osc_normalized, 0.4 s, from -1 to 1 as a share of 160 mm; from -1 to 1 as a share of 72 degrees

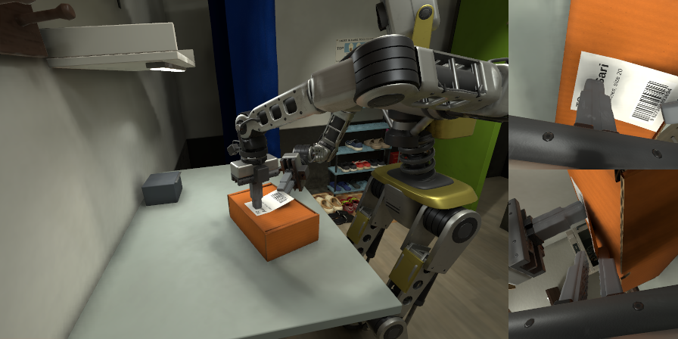R 412 7 97, 63 75 -21, -25 -6 -97, 14. L 493 34 89, 0 0 -100, -97 -23 0, 0. Base. Camera 617 599 412, -20 -91 -36, -97 24 -7

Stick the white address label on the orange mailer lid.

[-0.005, -0.204, 0.042, 0.000, 0.000, 0.000, 0.74, 0.000, 0.000, 0.000, 0.000, 0.000, 0.000, 0.99, 0.000, 0.000, 0.000]
